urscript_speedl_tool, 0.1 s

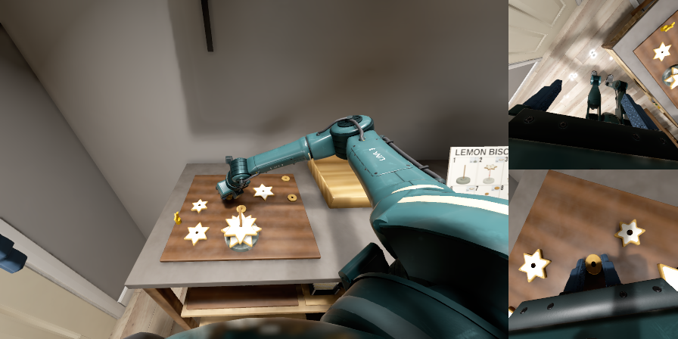R -103 483 488, -30 87 40, 81 1 59, 30. L -358 221 72, 0 100 0, 84 0 54, 110. Base. Head -32 36. Camera 511, 0 59 81, 100 0 0

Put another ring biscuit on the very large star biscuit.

speedl(in_tool([0.028, -0.008, -0.104, 0.00, 0.00, 0.00]), a=5) # right
rq_move(194) # right
speedl(in_tool([0.000, 0.000, 0.000, 0.00, 0.00, 0.00]), a=5) # left
rq_move(0) # left
set_base([0.000, 0.000, 0.00])
set_head([0.00, 0.00])
